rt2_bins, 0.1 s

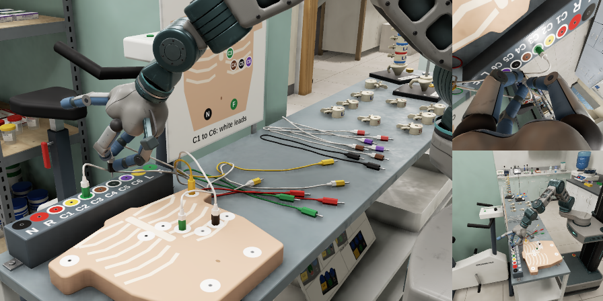R 706 159 120, 59 14 -79, 77 20 61, 125, tips 0 -25 161, 10 0 155, 0 118 143, -10 0 154. Base. Camera 35 651 459, 58 -72 -39, -78 -63 0

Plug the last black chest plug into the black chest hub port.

0 126 129 129 128 128 128 61 128 128 128 128 128 128 128 128 128 128 128 128 128 128 128
